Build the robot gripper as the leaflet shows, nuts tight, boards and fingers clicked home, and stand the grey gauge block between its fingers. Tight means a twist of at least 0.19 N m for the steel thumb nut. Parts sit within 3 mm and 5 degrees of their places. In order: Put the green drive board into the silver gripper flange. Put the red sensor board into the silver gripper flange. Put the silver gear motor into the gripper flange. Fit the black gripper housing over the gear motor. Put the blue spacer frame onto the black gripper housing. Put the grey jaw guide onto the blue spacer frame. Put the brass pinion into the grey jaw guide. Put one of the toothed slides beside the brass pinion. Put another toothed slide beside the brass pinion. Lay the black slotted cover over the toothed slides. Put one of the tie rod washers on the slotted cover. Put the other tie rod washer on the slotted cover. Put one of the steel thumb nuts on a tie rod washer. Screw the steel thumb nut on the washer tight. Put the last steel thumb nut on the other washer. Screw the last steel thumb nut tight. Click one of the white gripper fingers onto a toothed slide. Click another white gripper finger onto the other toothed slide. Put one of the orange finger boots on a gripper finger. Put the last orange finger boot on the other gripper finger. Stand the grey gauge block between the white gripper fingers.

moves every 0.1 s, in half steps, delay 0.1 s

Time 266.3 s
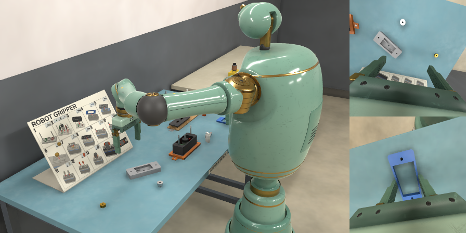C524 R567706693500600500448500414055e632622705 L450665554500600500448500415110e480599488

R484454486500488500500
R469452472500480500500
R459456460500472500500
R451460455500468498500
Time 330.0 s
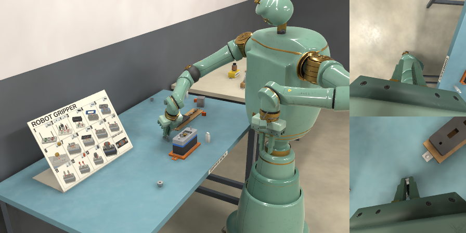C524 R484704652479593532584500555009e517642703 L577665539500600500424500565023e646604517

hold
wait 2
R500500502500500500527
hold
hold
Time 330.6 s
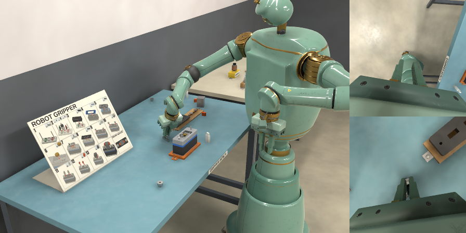C524 R483704652479593532584500555018e517642703 L577665539500600500424500565023e646604517

hold
R502498500
R502490496
R505482495
R507472491496500498500
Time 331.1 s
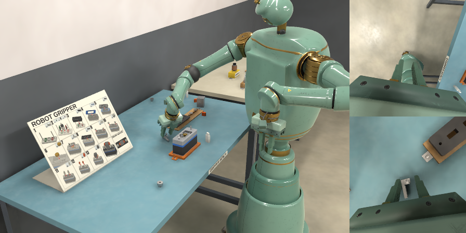C524 R484703652479593532584500555036e516641703 L577665539500600500424500565023e646604517

R507468491491500493500
R504476497481500488500
R500490502474500483500
R497496506472500480500
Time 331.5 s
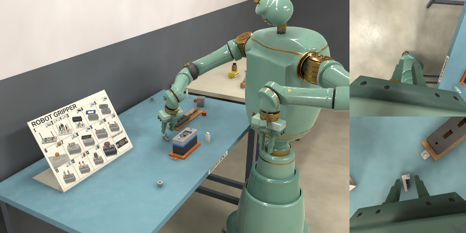C524 R485697650484596525584500555036e515639706 L577665539500600500424500565023e646604517

R497496506476500483500
R499498504479500487500
R499500504483500490500
R500498502489500493500
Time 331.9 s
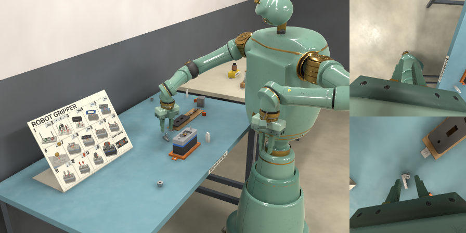C524 R484697651496600507584500555036e516640714 L577665539500600500424500565023e646604517

R500498502493500495500
hold
hold
hold
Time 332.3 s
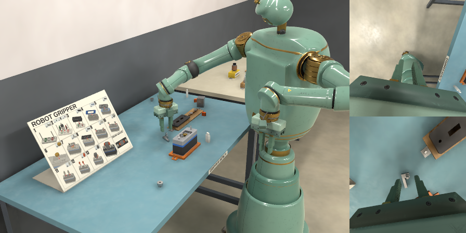C524 R484697652500600500583500555036e517640716 L577665539500600500424500565023e646604517

hold
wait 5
R500508500
R500516498
R500526498
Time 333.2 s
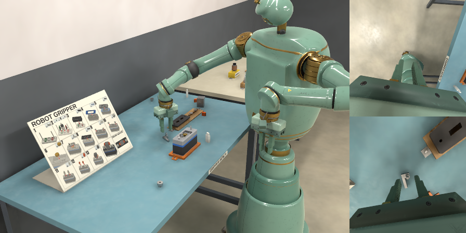C524 R484698651500600500584500555036e517640716 L577665539500600500424500565023e646604517

R500532500
R502528500
R502518500
hold
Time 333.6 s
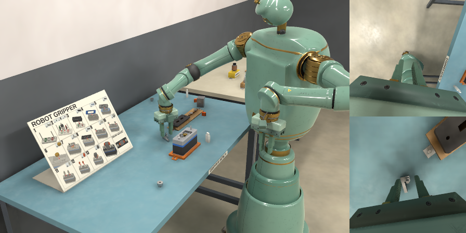C524 R484704651500600501584499555036e518643715 L577665539500600500424500565023e646604517

hold
hold
R500500500500502500464
hold
hold
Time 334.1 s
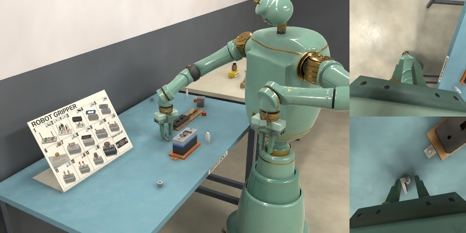C524 R484705651500600500584500554036e518644715 L577665539500600500424500565023e646604517

hold
hold
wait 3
R502488500
R502478498500502500500
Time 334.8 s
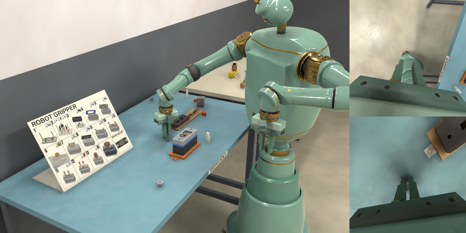C524 R484704651500600501584499554009e518644714 L577665539500600500424500565023e646604517

R507466495500508500500
R514458488500516500500
R523452481500524500500
R529452476500532500500
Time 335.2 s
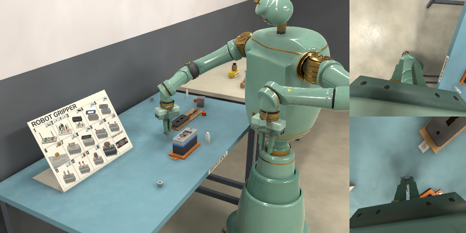C524 R486697649500600500588500547009e517641715 L577665539500600500424500565023e646604517

R532456472500536500500
R534458472500536500500
R534460470498536500500
R532464470498538500500
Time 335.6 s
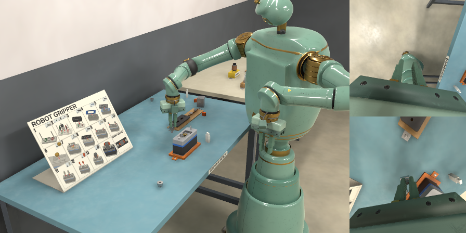C524 R493687643499600500598500522009e514636713 L577665539500600500424500565023e646604517

R532468470500538500500
R534470472500538500500
R534472472500538500500
R532474472498536500500
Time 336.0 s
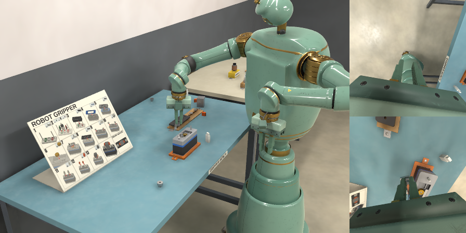C524 R500680637499600500600501493009e512631709 L577665539500600500424500565023e646604517

R532478470498536500500
R534482470500536500500
R530486474500534500500
R527492477500532500500
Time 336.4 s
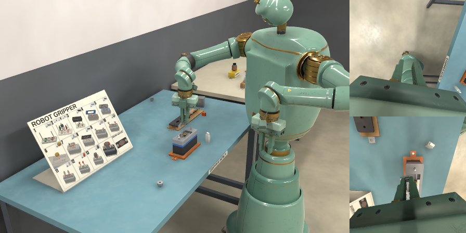C524 R507676630499600501594501466009e510626703 L577665539500600500424500565023e646604517

R522502483498524500500
R516510486498518500500
R509512491500510500500
R504512497500504500500
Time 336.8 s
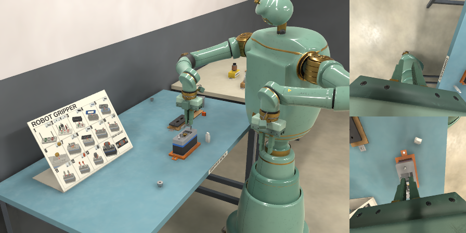C524 R511677626500600500587500451009e510625699 L577665539500600500424500565023e646604517

R502508500
Re502510500
hold
hold
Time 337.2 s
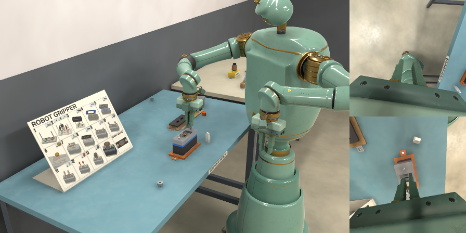C524 R512679626500600500587500450009e511626699 L577665539500600500424500565023e646604517

hold
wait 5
R496506501500502500500
R490512501500502498500
R490518499
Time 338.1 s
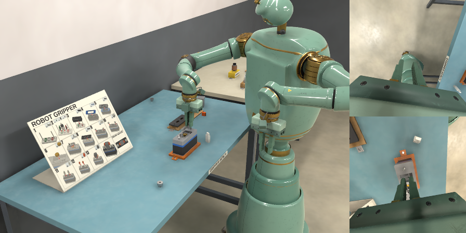C524 R511680626500600500586500449009e511627699 L577665539500600500424500565023e646604517

R496520499
R500514502
R500508502
R500506500
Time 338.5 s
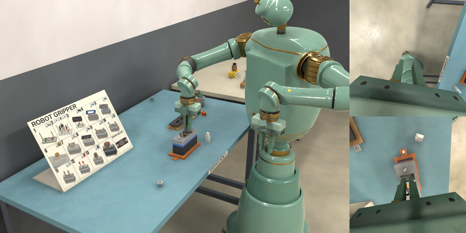C524 R510683626501600500586499449009e511629699 L577665539500600500424500565023e646604517

R500506500
R502506500
R502510502
R504514502
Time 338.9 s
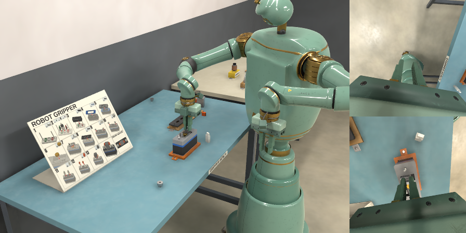C524 R510684626500600500586500449009e512630699 L577665539500600500424500565023e646604517

R503518504
hold
hold
hold
hold
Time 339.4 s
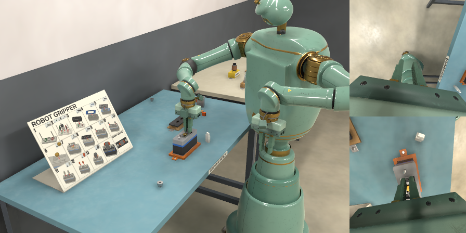C524 R510686626501600500586499449009e512632699 L577665539500600500424500565023e646604517

R500500500500500500510
R500500500500500500509
hold
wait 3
R502490502
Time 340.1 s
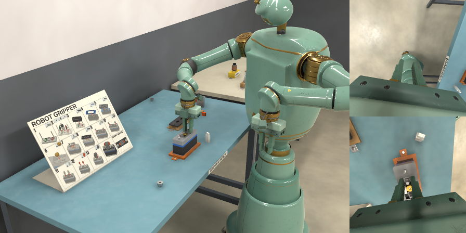C524 R510687626501600500586499449018e512632699 L577665539500600500424500565023e646604517

R502480502
R499466506
R498456516500502500507
R494464548
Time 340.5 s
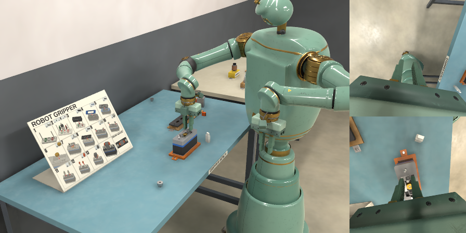C524 R510682627501600500586499449018e511629700 L577665539500600500424500565023e646604517

R490484577500500498517
R488500593e509502588
R488512597502500500516e516508593
R487518599e522508594
